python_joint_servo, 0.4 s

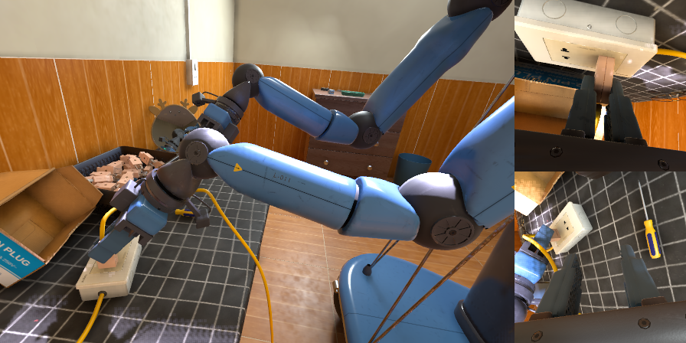R joints -14 27 89 24 -81 -154, 655 25 667, 41 52 -75, 0 -82 -57, 42. L joints -5 23 79 -21 -61 30, 720 236 591, 66 27 -70, -37 93 0, 15. Torso joints 375. Camera 450 513 879, 12 -91 -40, -99 -16 7
right.servo_j([-0.251, 0.467, 1.547, 0.422, -1.414, -2.693])
right.gripper.move(0.042)
left.servo_j([-0.080, 0.399, 1.379, -0.372, -1.068, 0.523])
left.gripper.move(0.015)
torso.move(0.375)

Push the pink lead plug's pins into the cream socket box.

left.servo_j([-0.079, 0.405, 1.371, -0.367, -1.080, 0.515])
left.gripper.move(0.036)
